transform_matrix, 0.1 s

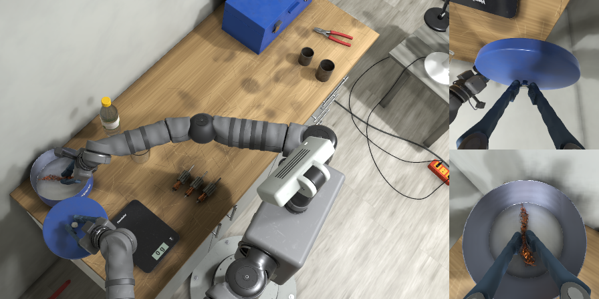R 739 181 40, 46 29 -84, 53 -85 0, 9. L 574 321 170, 76 -6 -64, 7 100 0, 20. Camera 75 560 1688, 14 -42 -90, -87 -49 10
right matrix: 0.709 0.534 0.461 0.739 0.446 -0.845 0.293 0.181 0.546 -0.002 -0.838 0.040; gripper: 0.009
left matrix: -0.641 0.074 0.764 0.574 0.048 0.997 -0.056 0.321 -0.766 0.001 -0.642 0.170; gripper: 0.020

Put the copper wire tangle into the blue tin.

right matrix: 0.709 0.534 0.461 0.739 0.446 -0.846 0.293 0.180 0.546 -0.002 -0.838 0.027; gripper: 0.049
left matrix: -0.640 0.074 0.765 0.574 0.048 0.997 -0.056 0.321 -0.767 0.001 -0.642 0.171; gripper: 0.000
